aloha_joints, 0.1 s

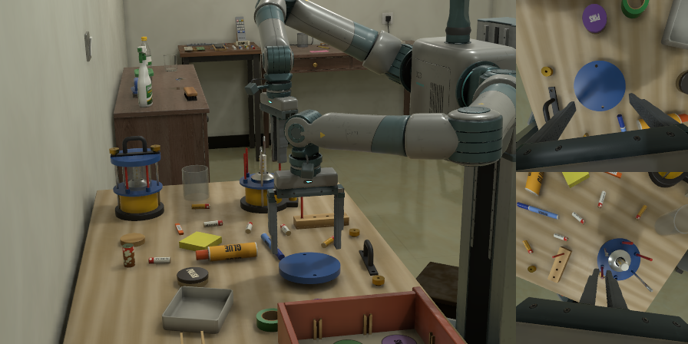R joints 120 22 -118 111 -68 67 69, 531 -67 146, 0 0 -100, 16 -99 0, 17. L joints 92 54 -94 102 91 -87 -51, 604 335 64, 0 -1 -100, 99 -15 0, 127. Torso joints 617. Base. Camera 1109 1728 688, -26 -92 -30, -96 28 -3
[1.603, 0.934, -1.636, 1.776, 1.583, -1.522, -0.882, 0.99, 2.100, 0.377, -2.051, 1.939, -1.182, 1.171, 1.206, 0.14, 0.617, 0.000, 0.000, 0.000]

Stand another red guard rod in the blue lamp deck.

[1.603, 0.934, -1.636, 1.776, 1.583, -1.522, -0.882, 0.99, 2.099, 0.377, -2.051, 1.938, -1.181, 1.171, 1.206, 0.14, 0.617, 0.000, 0.000, 0.000]
